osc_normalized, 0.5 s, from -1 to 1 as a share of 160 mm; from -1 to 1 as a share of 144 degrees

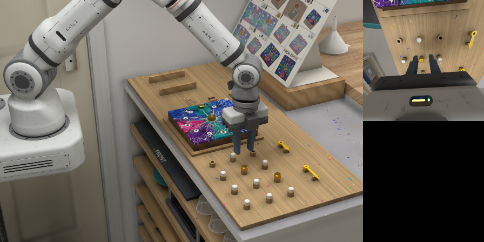R 577 -226 80, -1 1 -100, 99 16 -1, 28. Base. Camera 115 -1494 952, 20 84 -51, 97 -24 -2

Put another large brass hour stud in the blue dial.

[-0.029, -0.113, -0.199, 0.000, 0.000, 0.000, 0.48, 0.000, 0.000, 0.000]
